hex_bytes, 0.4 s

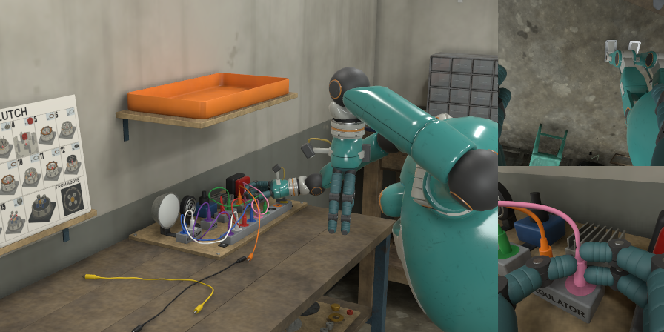R -16 690 2190, -99 14 2, 1 -4 100, 3, tips 0 -12 130, 12 7 131, -12 10 131. L 178 428 1241, 0 100 0, 26 0 96, 126, tips 0 75 145, 12 -74 147, -12 -74 147. Base. Camera 752, 0 26 96, 100 0 0

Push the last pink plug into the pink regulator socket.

8D48127EC800800800FFF800800800800800800800800800800800800800800800000800800800800800800800800800800800800
